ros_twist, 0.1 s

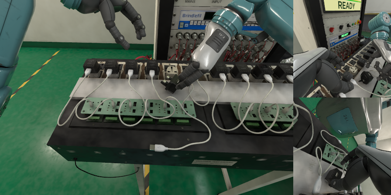R 515 -85 68, 20 38 -90, -88 47 0, 32, tips 15 14 124, 15 79 125, 6 44 74. L 568 53 152, -29 -55 -78, -88 47 0, 52, tips 15 -13 124, 21 -80 126, 4 -80 125. Camera 215 3 325, 66 3 -75, 4 -100 0

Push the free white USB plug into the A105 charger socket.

right_twist: {linear: {x: -0.045, y: -0.031, z: 0.069}, angular: {x: 0.00, y: 0.00, z: 0.00}}
right_gripper: {position: 0.033}
right_thumb: {thumb_x: 0.000, thumb_y: 0.000, thumb_z: 0.000}
right_index: {index_x: 0.000, index_y: 0.000, index_z: 0.000}
right_middle: {middle_x: 0.000, middle_y: 0.000, middle_z: 0.000}
left_twist: {linear: {x: 0.000, y: 0.000, z: 0.000}, angular: {x: 0.00, y: 0.00, z: 0.00}}
left_gripper: {position: 0.052}
left_thumb: {thumb_x: 0.000, thumb_y: 0.000, thumb_z: 0.000}
left_index: {index_x: 0.000, index_y: 0.000, index_z: 0.000}
left_middle: {middle_x: 0.000, middle_y: 0.000, middle_z: 0.000}
